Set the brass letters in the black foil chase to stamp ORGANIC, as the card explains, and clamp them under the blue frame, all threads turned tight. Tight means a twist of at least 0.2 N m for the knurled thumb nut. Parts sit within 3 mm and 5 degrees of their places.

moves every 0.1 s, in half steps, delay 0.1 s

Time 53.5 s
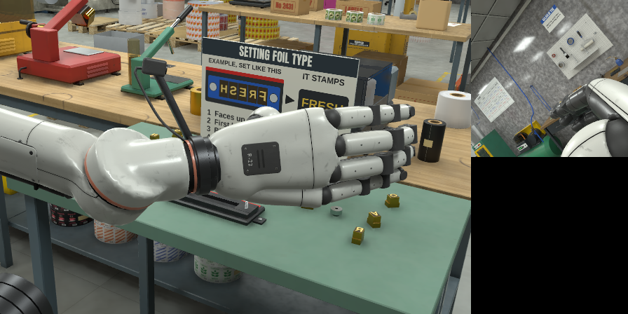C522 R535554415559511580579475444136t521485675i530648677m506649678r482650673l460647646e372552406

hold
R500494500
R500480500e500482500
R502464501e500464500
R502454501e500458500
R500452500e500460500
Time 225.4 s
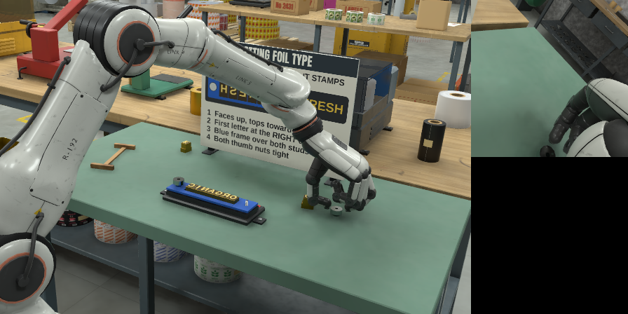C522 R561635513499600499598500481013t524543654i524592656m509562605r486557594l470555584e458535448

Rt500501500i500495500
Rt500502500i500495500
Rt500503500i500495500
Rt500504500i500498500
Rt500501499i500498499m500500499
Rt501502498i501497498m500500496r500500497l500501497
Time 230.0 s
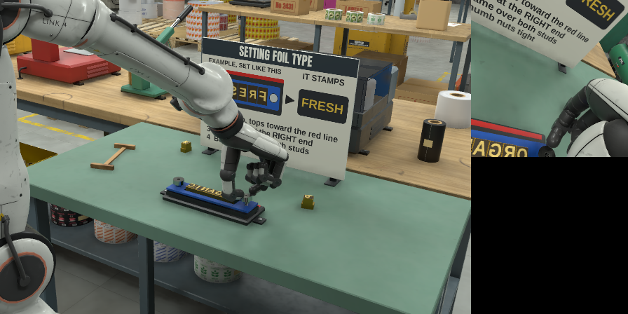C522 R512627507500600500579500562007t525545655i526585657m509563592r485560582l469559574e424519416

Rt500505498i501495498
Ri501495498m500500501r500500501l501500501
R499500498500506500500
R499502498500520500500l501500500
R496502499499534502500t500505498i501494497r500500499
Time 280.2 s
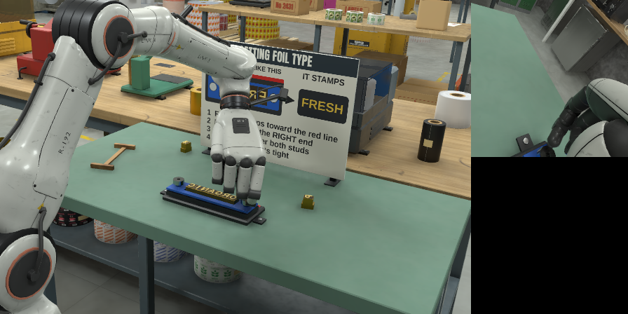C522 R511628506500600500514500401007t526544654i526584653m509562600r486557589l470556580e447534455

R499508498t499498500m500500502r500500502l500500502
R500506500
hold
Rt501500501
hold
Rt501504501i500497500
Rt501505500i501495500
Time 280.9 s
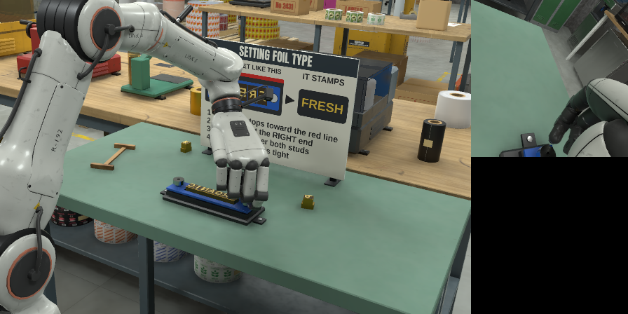C522 R511629506499600500536500407014t524542654i524592657m509561605r486557594l470556585e445531452

Ri501495500
Rt500498500i500495500
Ri500495500
Ri500495500
Rt501500500i500499499
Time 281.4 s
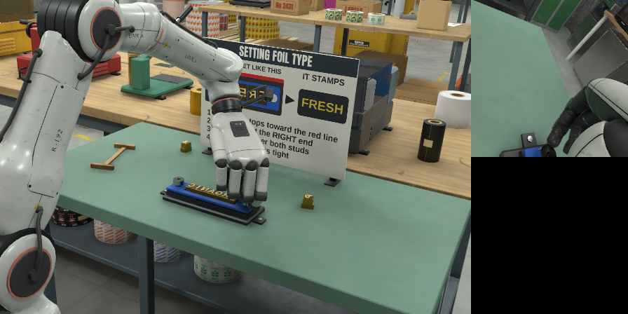C522 R511629506500600500536500407009t524543654i525585657m509561605r486557594l470556585e445531452

Rt501507498i501495497m500500498r500500498l501500498
Rt501514495i502489494m500500495r500500496l501500496
Rt502515494i503487493r500500496
R501500498501506498500t502512496i502489495m500500495r500500496l501501496
R501500498501532498500t502510497i502491496m500500495r499500496l501501496
R501500498500562500500t502512496i502489495r499500496
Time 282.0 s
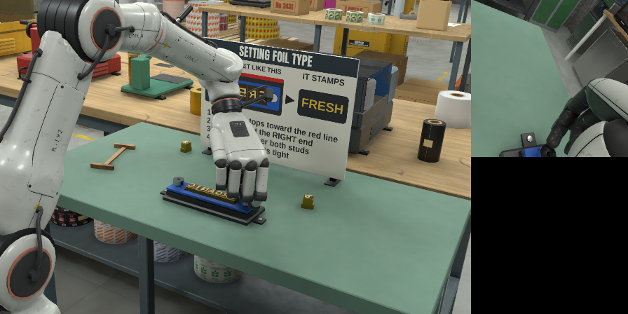C522 R511629506500600500535500406007t524545654i526584656m509561600r486557590l470556581e445532452

R500502500499576502500t503514494i502488493m500500496r500501496l500501497
R500502500499574502500t506516493i502486492m500500496r500501496l500501497
R502502499499546502500t508517493m500500496r500501496l500501497
R505502497499518502500m500501496r500501496l500501497
Ri502487494l500501497
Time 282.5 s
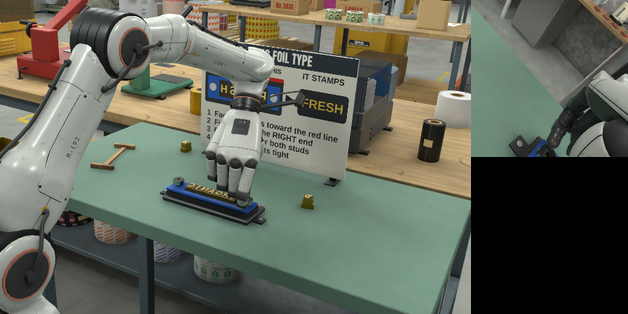C522 R510629506500600499479500402006t519545654i526583655m509562593r486558583l470558575e454539459

Rm500502498r499502498
R505502497502504501500
R505502497500524500500
R504502499500546500500t510517492r500502499
R504504499500556500500
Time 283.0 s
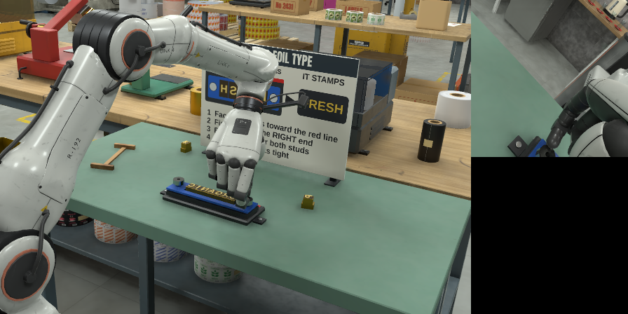C522 R510629506500600500471500404007t518545654i526583655m509564589r486559580l469559572e456540460

R505504497499554502500
R503504497499534502500
hold
Rt512516493
hold
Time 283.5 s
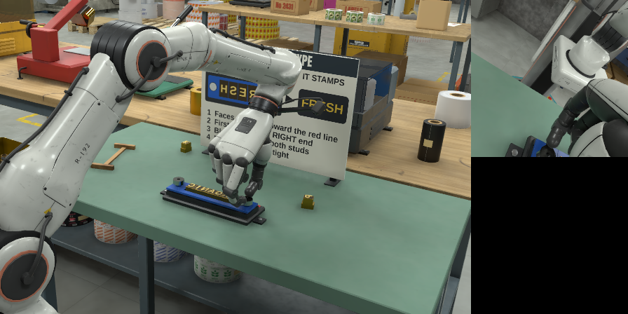C522 R510628507500600499440500420007t518545653i526584656m509564589r486561579l469559572e461544460

R503504497500510500500
R505504497500542500500
R507504498500570500500
R507506496500554500500t513517493i502487494
R509504490t508515494i503486493
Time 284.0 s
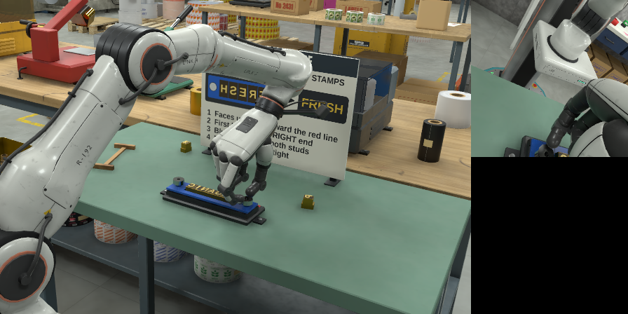C522 R510628508500600499421500438007t518546653i526583655m509564589r486561579l469559572e464545459

hold
R510504488502502501500
R510504488
hold
Rt506511496i501489495
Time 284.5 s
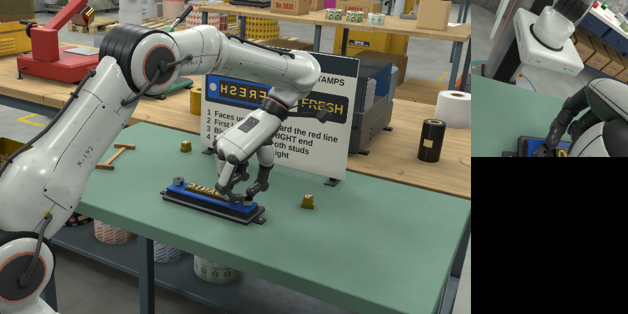C522 R510628508500600500416500446006t518546653i528583655m509564589r486561579l469559572e465545458

R510502488t502504499i500496499
R510500488500502500500t500499500i500501500
R510496488500500500500t501498500
R507494490500492500500t502497500i500502500
R501494496500468500500t500497500i500502500
R498496499500444500500t500495500i499507500m500499502r500499502l500499502
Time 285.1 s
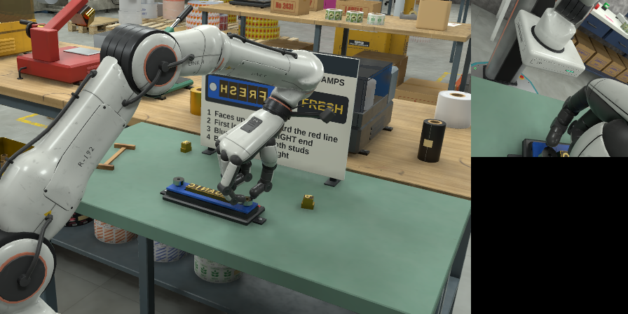C522 R511628506500600500417500444009t518544654i527585656m509564589r486561579l469559572e465544458

R496498499500428500500t503495500i498509500m500499508
R497500497500424500500t505497501m500497510r500497508l501497507
R497498497499422498500i498503501m500499510r500498506l501498505
R497498497499428498500t503500501m500500508l501497505
R497498497499456498500r500500503l501498504
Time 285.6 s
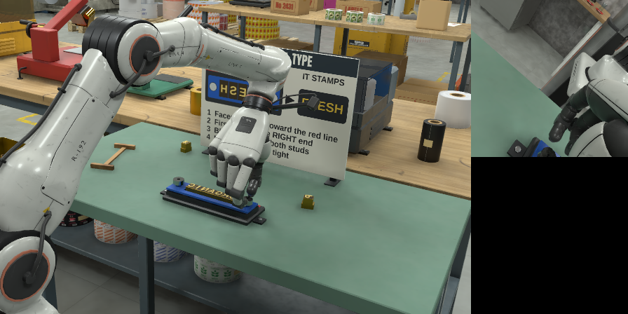C522 R511628506499600501467500406018t522539654i525594656m509561600r486558586l469556578e457541459

R499498498498484499500
Rr500500503l501500503
Rm500500501r500500503
R498496499501500498500r500499504l500501502
R494484500503498497500t500503499i500497499m500500499r500499502l500501501
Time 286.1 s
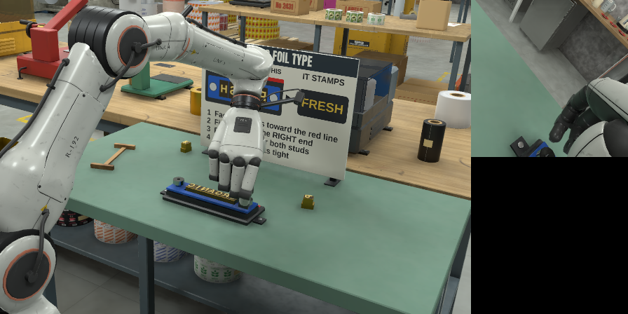C522 R511628506499600500486500401018t524539655i524594657m509562605r486558591l470554583e453538459

R487474502506494494500t500502500i500499500m499500500r500500502l500501501
R472474508512490489500t500502499i500498499r499500500
R458480514517486484500t500500501i500500501m500500501r500500501
R446486521520484481500i499500500
R438490525520482481500t500499500i499500500
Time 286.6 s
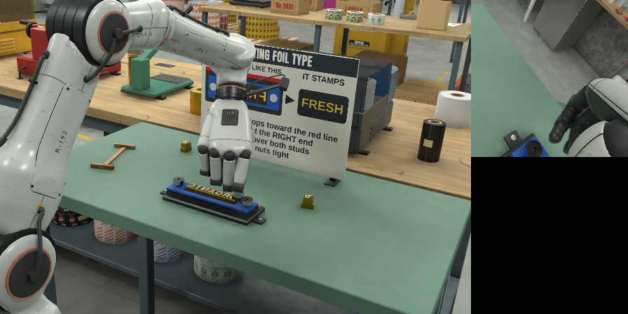C522 R507624508506600507492507401015t524541654i524593656m508562605r486557593l470555584e445532452

R429494533517476486500i500500499
R419496538511472491500
R418498542498472501500
R427500543484474510500
R442504541477478514500
